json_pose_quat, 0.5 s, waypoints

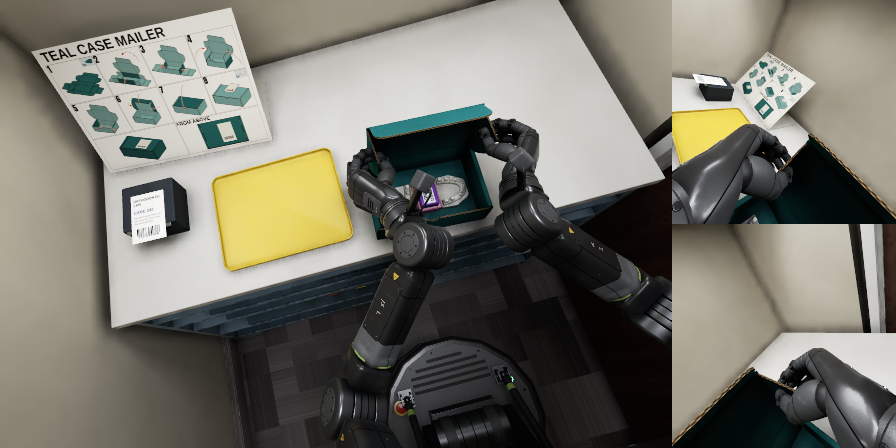R 582 -86 1042, 83 31 -47, 35 -94 0, 0, tips 17 45 120, 21 60 125, 4 60 124, -12 59 121, -28 59 109. L 593 122 1040, 79 -39 -47, -44 -90 0, 3, tips 16 -44 121, 21 -63 126, 4 -60 125, -13 -65 121, -27 -62 109. Base. Camera 248 218 1704, 34 1 -94, -24 -96 -10
{"right": {"position": [0.582, -0.086, 1.042], "rotation": [0.091, -0.842, -0.154, -0.509], "gripper": 0.000, "thumb": [0.017, 0.045, 0.120], "index": [0.021, 0.060, 0.125], "middle": [0.004, 0.060, 0.124], "ring": [-0.012, 0.059, 0.121], "little": [-0.028, 0.059, 0.109]}, "left": {"position": [0.593, 0.122, 1.040], "rotation": [0.119, 0.834, -0.195, 0.503], "gripper": 0.003, "thumb": [0.016, -0.044, 0.121], "index": [0.021, -0.063, 0.126], "middle": [0.004, -0.060, 0.125], "ring": [-0.013, -0.065, 0.121], "little": [-0.027, -0.062, 0.109]}, "base": [0.000, 0.000, 0.000]}

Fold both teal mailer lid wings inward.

{"right": {"position": [0.561, -0.074, 1.034], "rotation": [0.096, -0.842, -0.160, -0.506], "gripper": 0.001, "thumb": [0.015, 0.047, 0.120], "index": [0.021, 0.052, 0.123], "middle": [0.004, 0.059, 0.124]}, "left": {"position": [0.573, 0.127, 1.031], "rotation": [0.125, 0.833, -0.202, 0.499], "gripper": 0.000, "thumb": [0.016, -0.047, 0.120], "index": [0.021, -0.053, 0.123], "middle": [0.004, -0.057, 0.123], "ring": [-0.013, -0.063, 0.121], "little": [-0.028, -0.060, 0.109]}}
